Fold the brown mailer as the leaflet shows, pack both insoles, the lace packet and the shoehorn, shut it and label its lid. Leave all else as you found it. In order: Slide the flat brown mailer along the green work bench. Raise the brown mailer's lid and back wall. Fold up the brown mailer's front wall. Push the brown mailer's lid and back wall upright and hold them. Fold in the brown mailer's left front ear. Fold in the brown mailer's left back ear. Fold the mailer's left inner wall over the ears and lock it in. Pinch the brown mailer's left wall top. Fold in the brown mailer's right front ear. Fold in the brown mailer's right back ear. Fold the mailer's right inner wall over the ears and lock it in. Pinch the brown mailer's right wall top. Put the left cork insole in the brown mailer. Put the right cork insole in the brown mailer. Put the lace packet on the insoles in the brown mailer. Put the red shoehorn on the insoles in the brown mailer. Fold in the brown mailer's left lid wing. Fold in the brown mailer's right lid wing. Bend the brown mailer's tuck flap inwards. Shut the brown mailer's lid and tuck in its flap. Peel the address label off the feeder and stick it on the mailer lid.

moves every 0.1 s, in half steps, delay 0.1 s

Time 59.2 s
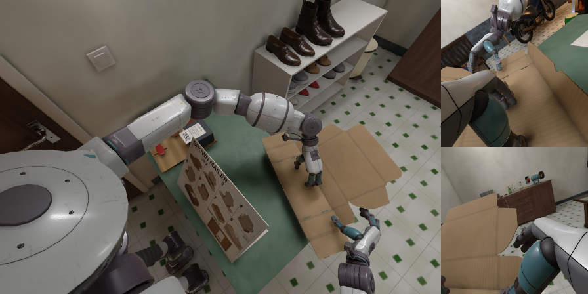C560 R615723296491561579597489519091t521504654i530614655m506616655e545673147 L580728342493600496461501592067t521486653i530398654m506398654e471644385

R464500549501504495500t500501499i500495499m500492500 Lm500497501
R462498537503502486500t500505500i501491500m500495500e475558517
R455496522504502476500t500502500i501496500m500495500e457566507
R451494508505502465500t500504500i501495500m500496500e438578498
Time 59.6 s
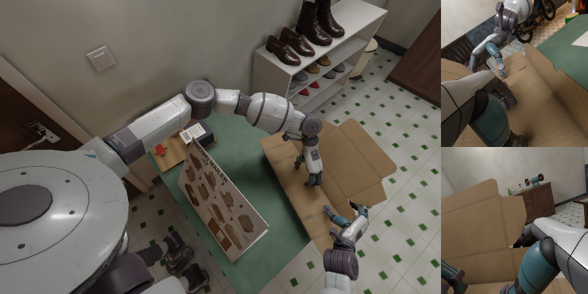C560 R608723306496560580598485516079t522508653i529608654m506608655e542685152 L580728342493600495461501592067t521486653i530398654m505398654e471644385

R447496501504502460500e419592497 Lm500496501
R453498500505502462500e417590501
R462504499505500469500t500504500i501496500m500497500e423578504
R477514500504500479500t500510499i501493500m500496499e441558507 Lm500495501
